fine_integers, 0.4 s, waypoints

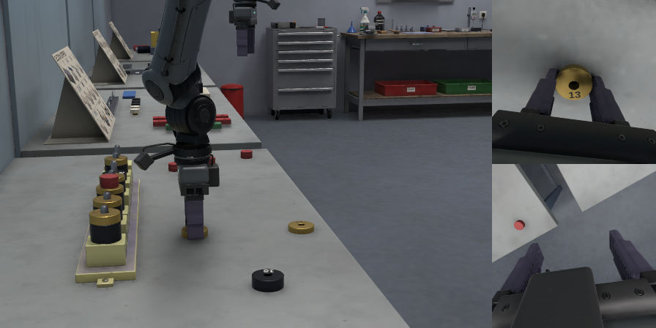R 348 -535 271, 0 0 -100, 0 -100 0, 94. L 271 322 15, 0 0 -100, 33 -94 0, 46. Base. Camera -71 1508 415, 20 -95 -22, -98 -20 -1
34830,-53477,27140,-31409,2,3,9400,27091,32209,1484,-30959,-5297,50,4609,0,0,0

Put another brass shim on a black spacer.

34822,-53538,27161,-31413,2,2,9400,29125,30249,5401,-30962,-5346,18,3608,6,6,-3
